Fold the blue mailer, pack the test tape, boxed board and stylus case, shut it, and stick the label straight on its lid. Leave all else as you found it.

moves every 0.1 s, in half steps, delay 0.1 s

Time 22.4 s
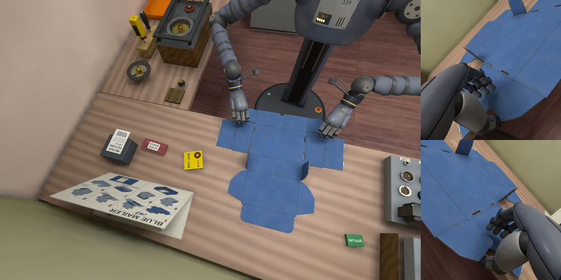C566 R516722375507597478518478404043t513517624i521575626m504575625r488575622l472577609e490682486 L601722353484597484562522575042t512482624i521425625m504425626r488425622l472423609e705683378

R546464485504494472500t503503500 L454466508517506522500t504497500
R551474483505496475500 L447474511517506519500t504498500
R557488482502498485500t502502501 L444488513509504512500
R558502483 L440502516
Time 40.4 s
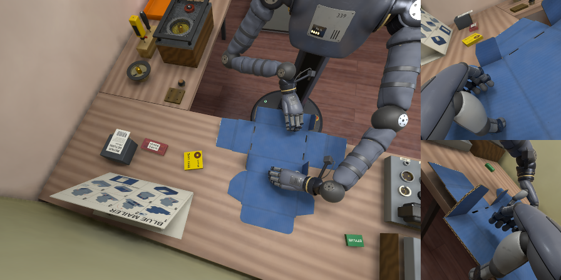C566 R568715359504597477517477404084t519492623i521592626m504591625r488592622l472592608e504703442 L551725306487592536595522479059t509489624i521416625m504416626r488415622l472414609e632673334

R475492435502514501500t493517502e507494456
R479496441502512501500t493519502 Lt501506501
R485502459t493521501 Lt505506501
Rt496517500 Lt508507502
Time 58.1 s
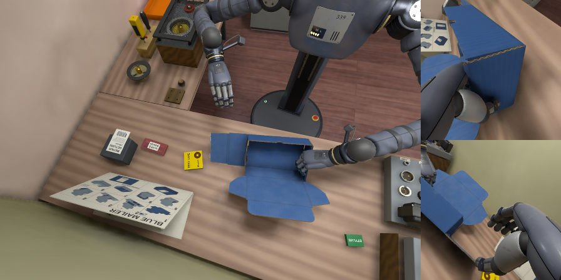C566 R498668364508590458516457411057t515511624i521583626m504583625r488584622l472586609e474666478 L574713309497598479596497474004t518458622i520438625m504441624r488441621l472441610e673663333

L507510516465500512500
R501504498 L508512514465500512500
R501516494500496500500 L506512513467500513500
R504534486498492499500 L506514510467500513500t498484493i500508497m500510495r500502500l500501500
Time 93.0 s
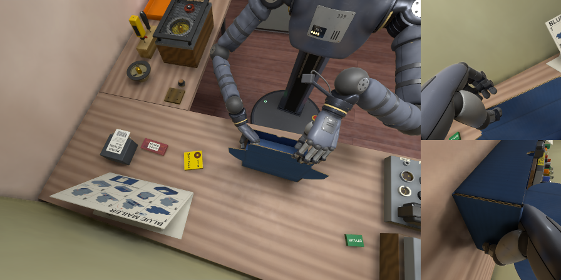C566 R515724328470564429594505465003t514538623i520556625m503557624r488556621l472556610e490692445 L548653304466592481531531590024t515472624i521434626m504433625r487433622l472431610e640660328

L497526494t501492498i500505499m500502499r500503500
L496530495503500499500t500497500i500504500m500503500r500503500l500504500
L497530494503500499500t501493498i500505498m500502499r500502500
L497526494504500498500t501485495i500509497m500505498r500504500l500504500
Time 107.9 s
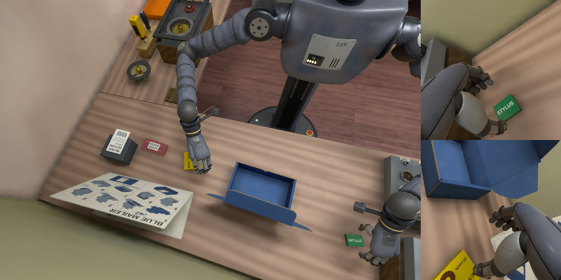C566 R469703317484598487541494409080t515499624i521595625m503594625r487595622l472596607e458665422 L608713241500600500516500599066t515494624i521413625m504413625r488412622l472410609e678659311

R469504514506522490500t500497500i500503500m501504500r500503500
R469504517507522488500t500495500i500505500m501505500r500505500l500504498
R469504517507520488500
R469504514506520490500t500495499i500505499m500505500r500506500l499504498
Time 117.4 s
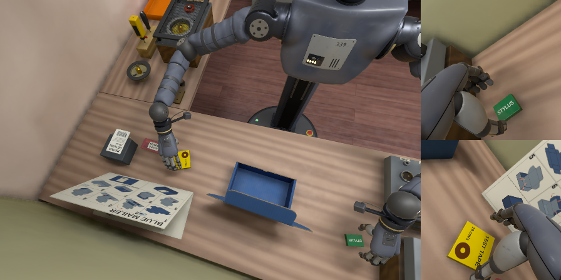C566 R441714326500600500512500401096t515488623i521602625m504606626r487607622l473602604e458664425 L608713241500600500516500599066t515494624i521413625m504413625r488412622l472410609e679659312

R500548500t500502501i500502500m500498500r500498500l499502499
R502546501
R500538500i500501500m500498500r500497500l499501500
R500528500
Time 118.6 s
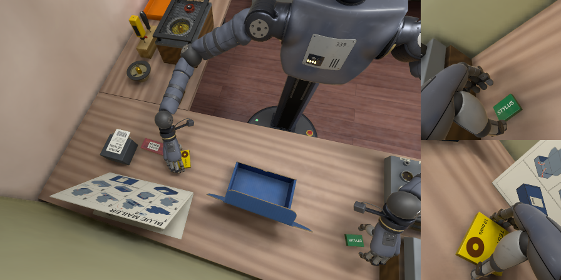C566 R441727326500600500512500401092t516494625i521600626m504602625r487601621l472599605e461670424 L608713241500600500516500599066t515494624i521413625m504413625r488412622l472410609e679659312

Rt499499500i501500500m500499500
Rt499500500i500497501m500499500r500497500l499501499
Rt500504501i500494501m500497500
Rt500513502i500491501m500496500
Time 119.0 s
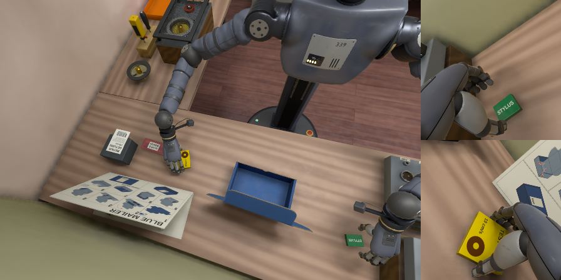C566 R441727326500600500512500401089t515496625i521600626m504601625r487601621l473597606e461670424 L608713241500600500516500599066t515494624i521413625m504413625r488412622l472410609e679659312

Rt500497499i500502500m500501500r500497500l499501500
Rt500499500i500500501m500501500r500497500
Rt500505501i499496501m500498500l500501500
Rt500511502i500493501m500496500r500499501l500501500
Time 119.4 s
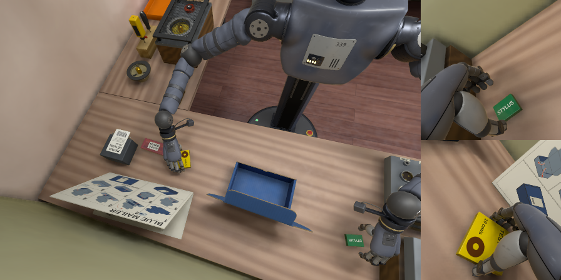C566 R441728326500600500512500401087t515497626i521599626m504599625r487597621l472596607e461670424 L608713241500600500516500599066t515494624i521413625m504413625r488412622l472410609e679659312

Rr500498501l500499500
Rr500496501
Ri500495500m500498500r500497500
hold
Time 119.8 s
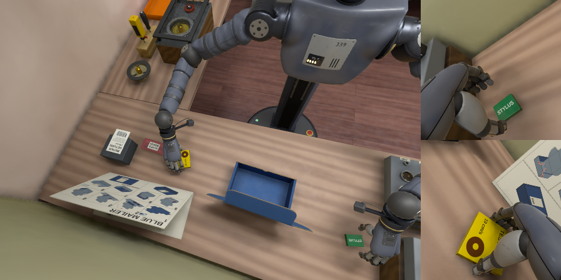C566 R441727326500600500512500401082t515500626i521596627m504597625r487596622l472595607e461670424 L608713241500600500516500599066t515494624i521413625m504413625r488412622l472410609e679659312

Rt500509501
Ri500495501m500498500r500497500l500499501
hold
Rt500509501i500494501m500497500
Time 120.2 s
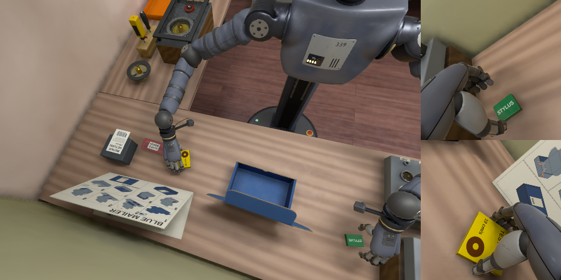C566 R441727326500600500512500401081t515500626i521596626m504597625r487596621l472596607e461670424 L608713241500600500516500599066t515494624i521413625m504413625r488412622l472410609e679659312

R500490500
R500474500t499510501
R500452500
R499436502
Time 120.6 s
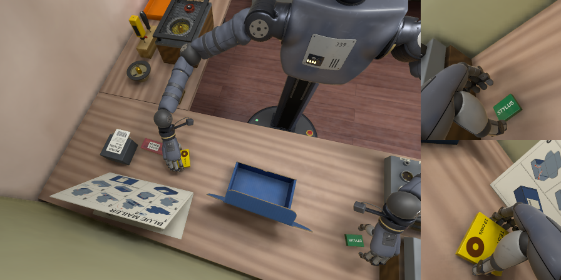C566 R441724326500600500512500401081t515500626i521595626m504596625r487595621l472594607e461669424 L608713241500600500516500599066t515494624i521413625m504413625r488412622l472410609e679659312

R500424500
R500424500
R500440500
R502460501
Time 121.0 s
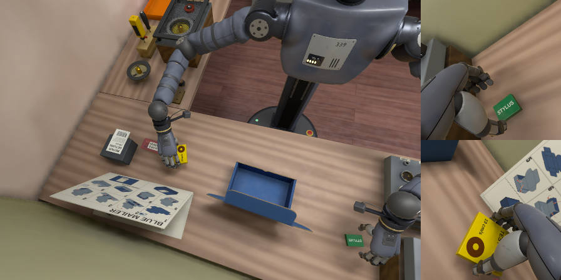C566 R441709326500600500512500401081t515500626i521595626m504596625r487595621l472594607e457662426 L608713241500600500516500599066t515494624i521413625m504413625r488412622l472410609e679659312

R502480501
hold
hold
hold
R513500494
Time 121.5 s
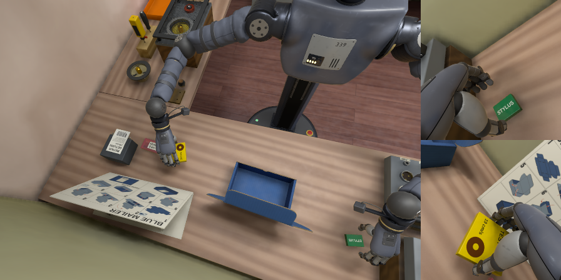C566 R441705326500600500512500401081t515500626i521595626m504596625r487595621l472594607e456660426 L608713241500600500516500599066t515494624i521413625m504413625r488412622l472410609e679659312

R533498487500504500500
R561496475500508500500
R583494465500512500500
R596492458500512500500
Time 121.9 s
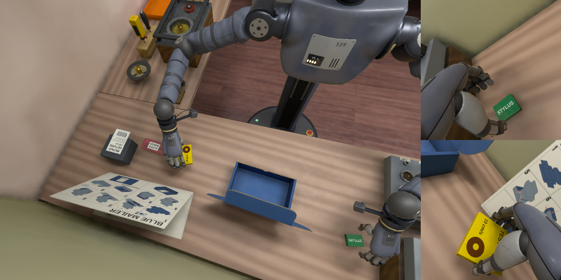C566 R450705322500600500508500400081t515500626i521595626m504596625r487595621l472594607e457661425 L608713241500600500516500599066t515494624i521413625m504413625r488412622l472410609e679659312

R599492458500512500500
R599494458500514500500
R601494457500514500500
R601492457500514500500e534554434
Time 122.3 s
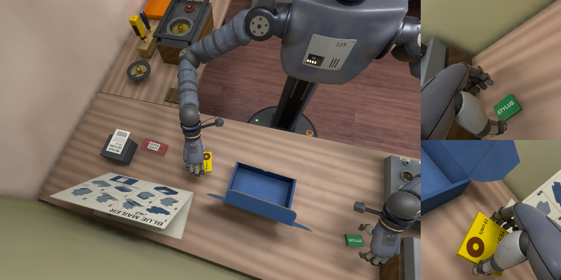C566 R472703314500600500498500400081t515500626i521595626m504596625r487595621l472594607e460669417 L608713241500600500516500599066t515494624i521413625m504413625r488412622l472410609e679659312

R600492459500514500500
R599492458500512500500
R599494458500512500500
R599494458500514500500
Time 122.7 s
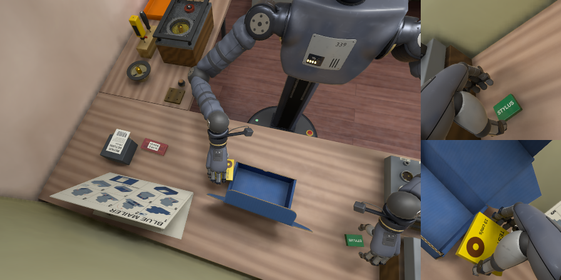C566 R493702305500600500488500401081t515500626i521595626m504596625r487595621l472594607e468679402 L608713241500600500516500599066t515494624i521413625m504413625r488412622l472410609e679659312

R601494457500514500500
R601492457500512500500
R600492459500512500500
R599494458500514500500
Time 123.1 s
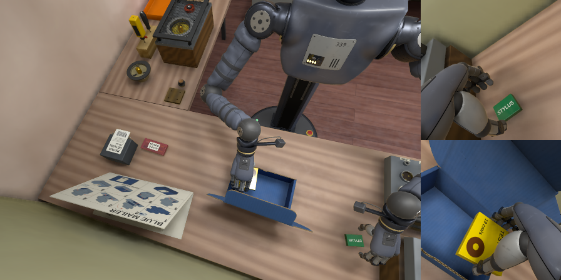C566 R515700296500600500478500402081t515500626i521595626m504596625r487595621l472594607e481686384 L608713241500600500516500599066t515494624i521413625m504413625r488412622l472410609e679659312

R598496459500514500500
R592502461500512500500
R581514464498510499500e552494450
R548540477498506499500e515492479
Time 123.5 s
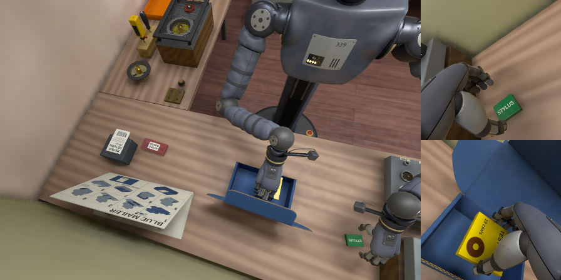C566 R536700287500600500468500405081t515500626i521595626m504596625r487595621l472594607e497689369 L608713241500600500516500599066t515494624i521413625m504413625r488412622l472410609e679659312

R515564490e498504508
R497576498
R497574498e511524529
R498562496e514522524
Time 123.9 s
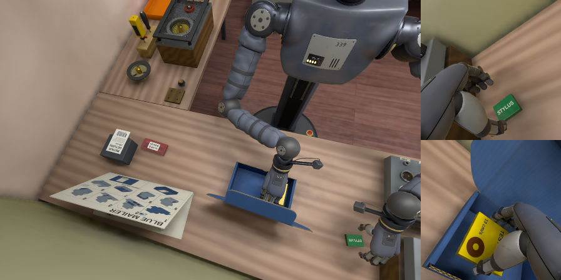C566 R539714285500600500467500406081t515500626i521595626m504596625r487595621l472594607e499689368 L608713241500600500516500599066t515494624i521413625m504413625r488412622l472410609e679659312

R501550498
R500538500
R497528501 L500498500
R497522501
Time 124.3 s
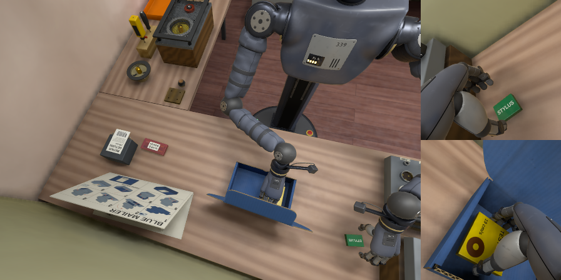C566 R539724284500600500467500406081t515500626i521595626m504596625r487595621l472594607e501693372 L608713241500600500516500599066t515494624i521413625m504413625r488412622l472410609e679659312

R500516500
R502508501
hold
hold
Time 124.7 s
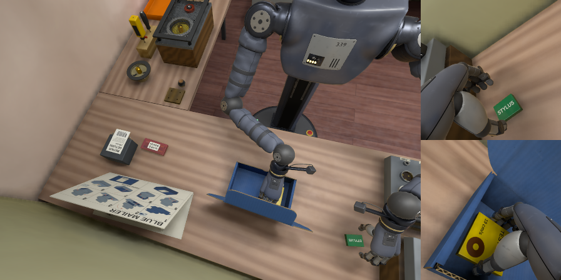C566 R539727284500600500467500406081t515500626i521595626m504596625r487595621l472594607e502694373 L608713241500600500516500599066t515494624i521413625m504413625r488412622l472410609e679659312

Rt500507500m500498500
Rt500502500i500498500m500499500r500499500
Rt500499500i500501500m500501500r500501500l500501500
Rt500499500i500503500m500502500r500502500l500502499
Rr500502500
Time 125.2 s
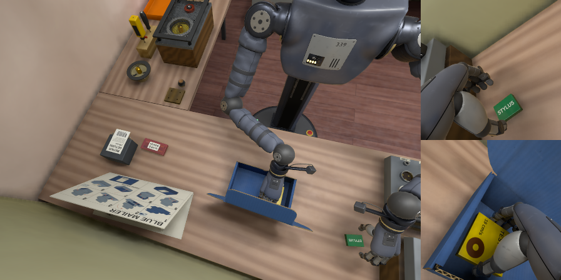C566 R539727284500600500467500406083t515497625i521596626m504596625r487596621l472594607e502694373 L608713241500600500516500599066t515494624i521413625m504413625r488412622l472410609e679659312

hold
Rm500501500
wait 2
R500484500
R500466500t500499500m500501500r500501500
R500442500
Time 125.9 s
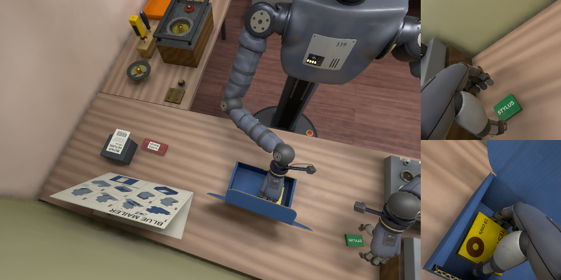C566 R539726284500600500467500406085t515498625i521598626m504598625r487597621l473594607e502694373 L608713241500600500516500599066t515494624i521413625m504413625r488412622l472410609e679659312

R501424503t500497500i500502500m500504500r500506500l499507497
R501406505t500496499i500503499m500504500
R497402510t500496499i500503499m500503500r500504500e481466461
R469426521502500501500e459468483
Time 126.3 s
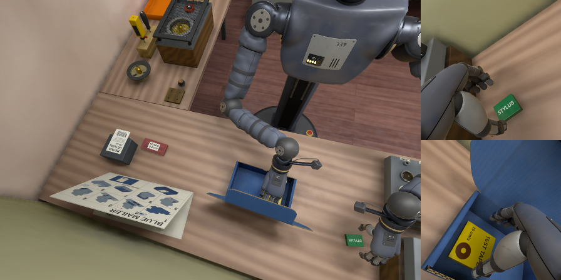C566 R540710285500600499467500406091t515495625i521601626m504601625r487602621l472599605e501691369 L608713241500600500516500599066t515494624i521413625m504413625r488412622l472410609e679659312

R434458534r500499500e445480519
R411484541502500501500m500499500e438492547
R403498543501500503500i500504499e434494561
R402504545501500503500t500504501r500499500e435492569
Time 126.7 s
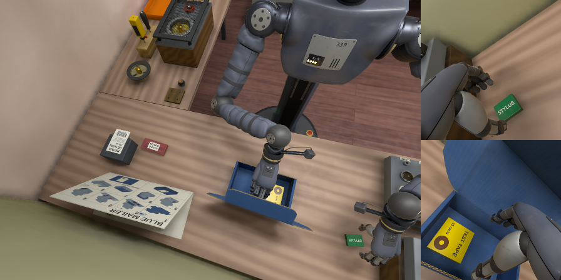C566 R528699291499600500467500406092t515493624i521597627m504602625r487602621l472601604e490686371 L608713241500600500516500599066t515494624i521413625m504413625r488412622l472410609e679659312

R405504544501500503500t500501500i500503499m500499500r500499500l500499500e437486572
R405504544t500503501i500502499m500499500
R402504545502500501500t500507501i500499500m500497500r500499500
R402504545502500504500t500501500i500501500m500499500l500502499
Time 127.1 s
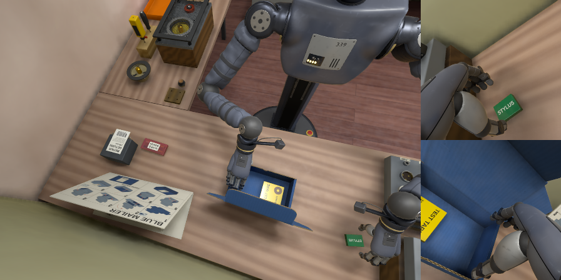C566 R507700300498600500467499406091t515495625i521601626m504601625r487602621l472598605e476683387 L608713241500600500516500599066t515494624i521413625m504413625r488412622l472410609e679659312

R402504545t500504501i500497501m500498501r500498500
R403504543t500497499i500499500m500499500
R403502543t500503500i500496500m500498500l500501500
R402502545501502503500t500496499i500502500m500501500
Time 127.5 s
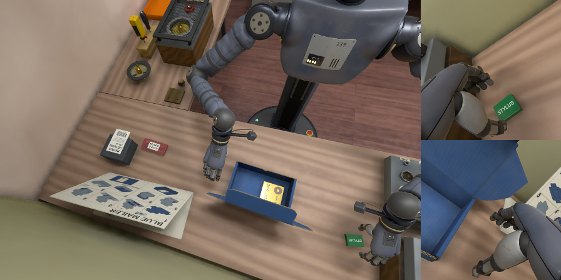C566 R485701309496600501467500406086t515498626i521599626m504599626r487600621l473599605e465677403 L608713241500600500516500599066t515494624i521413625m504413625r488412622l472410609e679659312

R402504545t500502500i500499500m500498500r500499500
R402504545501500503500t500496499i500501500m500501500
R403504543501500503500t500503500i500498500m500498500r500499500
R403504543501500503500t500498499i500499499m500499500
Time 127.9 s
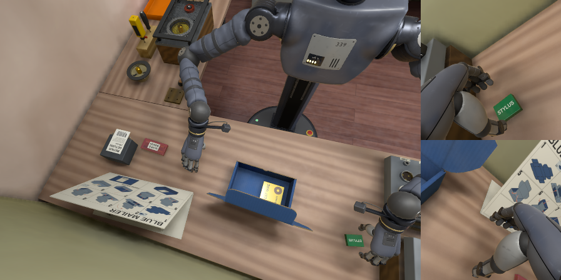C566 R464702319495600502467500406085t515498625i521598626m504598625r487599621l473599605e458666419 L608713241500600500516500599066t515494624i521413625m504413625r488412622l472410609e679659312

R402504545501500503500t500502500i500499500r500499500l500499501
R402502545501500503500t500499500l499500500
R405502544t500504501i500499501m500499500r500498500l500498501e485430533
R405504544501500503500t500499500i500499500
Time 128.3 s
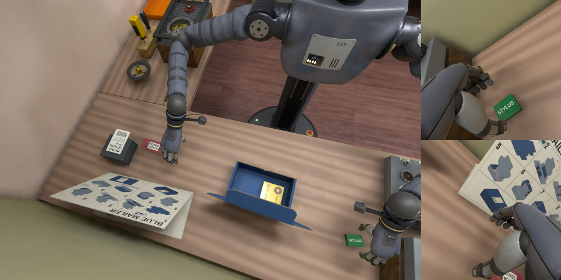C566 R443702328493600502467500406084t515498625i521598626m504597625r487598621l472598606e454653430 L608713241500600500516500599066t515494624i521413625m504413625r488412622l472410609e679659312

R402504545t500503500
R402504545501502503500t500499499
R406506543t500501500i500501500m500499500r500499500
R418522538501500503500t500505501i500498501m500497500
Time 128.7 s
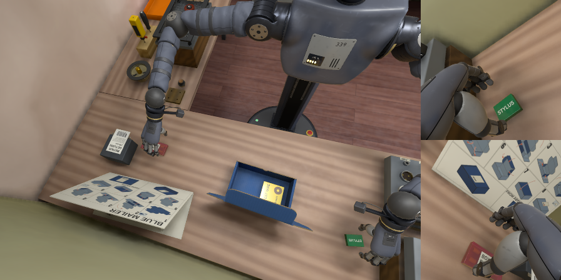C566 R419703338491600503466500406082t515499625i521597626m504596625r487597621l473597606e452638435 L608713241500600500516500599066t515494624i521413625m504413625r488412622l472410609e679659312

R435536529t500501500i500501500m500500499
R465542517502500501500t500506500i500497500m500499500
R488538505t500510500i500495500m500498500
R500522500t500512500i500493500m500497500
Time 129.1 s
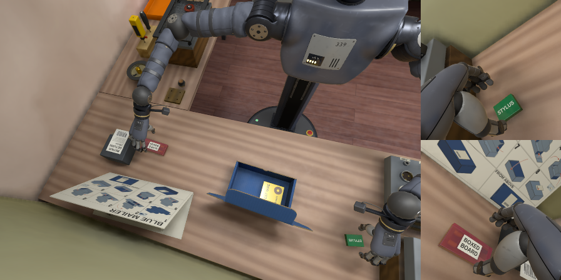C566 R407710343491600503467500406078t515502625i521596626m504595625r487596621l473597606e453644434 L608713241500600500516500599066t515494624i521413625m504413625r488412622l472410609e679659312

Rt500493499i500501499m500501500
hold
hold
R499516502
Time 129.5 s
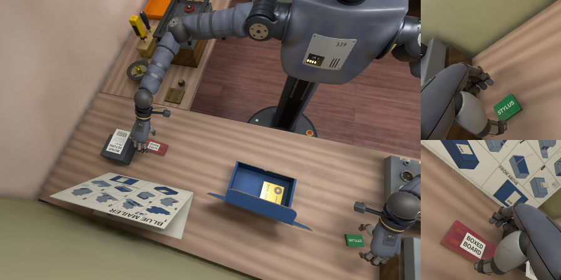C566 R407712343491599503467500406075t515503625i521593626m504594625r487596621l473597606e453646434 L608713241500600500516500599066t515494624i521413625m504413625r488412622l472410609e679659312

R498532503500502500500t500501500i500499500r500498500l500498501
R498544503500504500500t500507501i500497501m500498500
R497546501t500504500i500496500m500497500r500496500l500497501
R499546502t500503500i500498500m500499500r500496500l500497501
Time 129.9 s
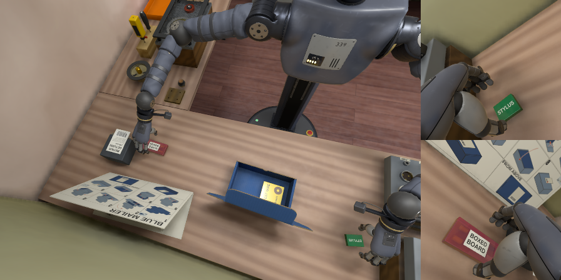C566 R407718344491599503465500406078t515501624i521594625m504595625r488595621l473595607e454650433 L608713241500600500516500599066t515494624i521413625m504413625r488412622l472410609e679659312

R500536500t500506500i500497500m500498500r500496500l500497501
R502526501t499500500i500501500m500499500
R500518500t500505500i500497500m500498500
Rt500498500i500498500m500497500
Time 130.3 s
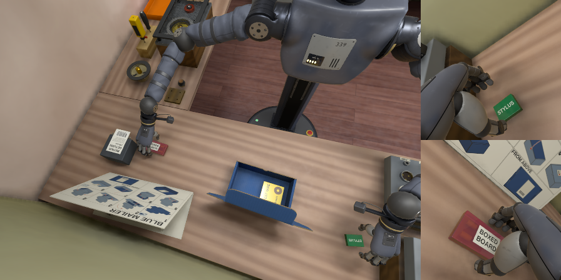C566 R407726344491600504465500406069t515507625i521590626m504592625r488590621l473592608e456656432 L608713241500600500516500599066t515494624i521413625m504413625r488412622l472410609e679659312

R500502500t500503500i500499500m500499500
Rt500497500m500498500l500499501
Rt500499500m500499500r500497500l500497501
Rt500504500i500497500m500498500
